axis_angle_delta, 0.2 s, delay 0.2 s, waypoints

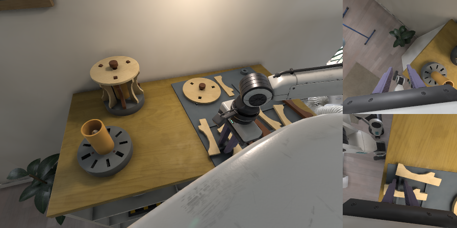R 263 -348 30, 0 0 -100, 97 -24 0, 26. L 501 299 249, 0 0 -100, 50 -87 0, 50. Base. Head -32 50. Camera 135 -41 528, 54 -34 -77, -53 -85 0

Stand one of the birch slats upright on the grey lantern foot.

right position: 0.0 0.0 -0.8; rotation: -0.10 -0.24 -0.96 0.5; gripper: 0.0
left position: 0.0 0.0 -0.1
head: 0.2 -0.1
